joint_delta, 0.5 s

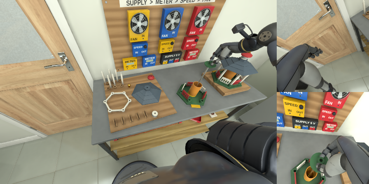R joints 127 110 -101 103 79 -75 34, 403 -600 284, 19 25 -95, 81 -59 0, 7, tips 15 31 124, 16 59 125, 6 45 63, -10 43 56, -22 42 51. L joints 90 87 -64 131 81 -83 44, 421 340 312, 0 0 -100, -100 0 0, 96, tips 15 12 123, 21 -106 124, 4 -106 125, -13 -107 122, -28 -104 102. Torso joints 711. Base. Camera 121 -32 599, 59 -27 -76, -41 -91 0

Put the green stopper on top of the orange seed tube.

R489494487487508508493493t501511497i502489496m500500500r500499500l501499500 L500501500500500500500500 B500500500
